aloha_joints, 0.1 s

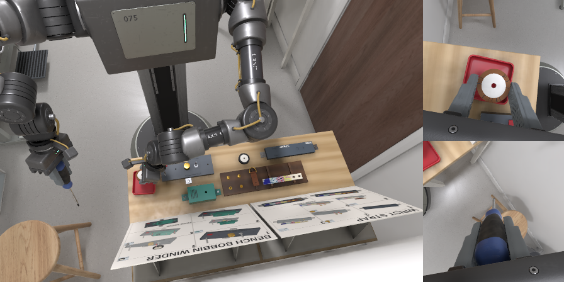R joints 129 45 -139 144 -62 -18 -66, 421 -339 241, 34 -7 -94, 84 -43 33, 29. L joints 70 -2 -90 90 -66 -15 -105, 405 -139 87, -7 -41 -91, -99 16 1, 43. Torso joints 771. Base. Camera 753 -26 1002, -41 15 -90, 24 97 5
[1.223, -0.041, -1.565, 1.567, -1.145, -0.257, -1.830, 0.39, 2.253, 0.785, -2.418, 2.505, -1.073, -0.313, -1.151, 0.26, 0.771, 0.000, 0.000, 0.000]

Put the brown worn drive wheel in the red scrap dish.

[1.189, -0.060, -1.593, 1.505, -1.094, -0.273, -1.894, 0.30, 2.254, 0.781, -2.417, 2.507, -1.074, -0.313, -1.145, 0.01, 0.771, 0.000, 0.000, 0.000]
